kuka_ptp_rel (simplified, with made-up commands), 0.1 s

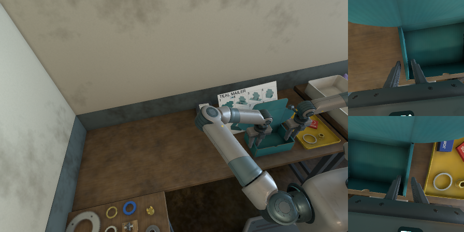R joints 104 39 -108 123 -89 76 -97, 514 -163 72, 6 0 -100, 0 -100 0, 34. L joints 109 24 -114 118 95 -69 90, 513 71 72, 5 0 -100, 0 -100 0, 34. Torso joints 597. Base. Camera -129 569 1101, 71 -4 -71, -17 -98 -11

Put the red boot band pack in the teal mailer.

R: PTP_REL {A1 1.52, A2 0.27, A3 0.90, A4 -0.25, A5 2.07, A6 1.09, A7 -0.29}
L: PTP_REL {A1 1.53, A2 0.67, A3 1.10, A4 0.08, A5 2.04, A6 -1.20, A7 -0.92}
